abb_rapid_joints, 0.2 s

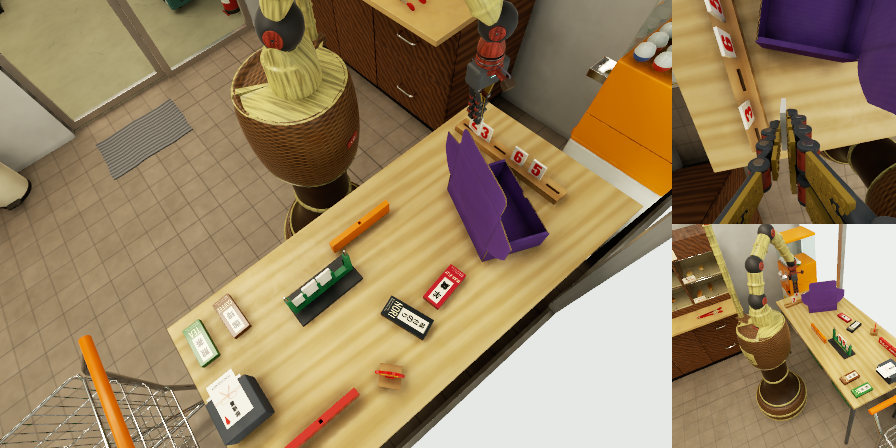R joints -15 15 32 98 -2 33 -128, 549 136 1017, 3 -1 -100, -57 -82 -1, 5. Torso joints 344. Base. Camera 669 -669 1870, -33 34 -88, 87 48 -14
MoveAbsJ [-15.2,15.4,31.7,98.0,-2.0,32.9,-128.5], vmax, fine, tool0;
g_MoveTo 4.8;
Set_torso [344.4];
Set_base [0.0,0.0,0.0];

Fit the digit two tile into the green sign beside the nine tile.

MoveAbsJ [-14.2,8.6,34.4,105.8,-6.3,28.9,-119.3], vmax, fine, tool0;
g_MoveTo 0.0;
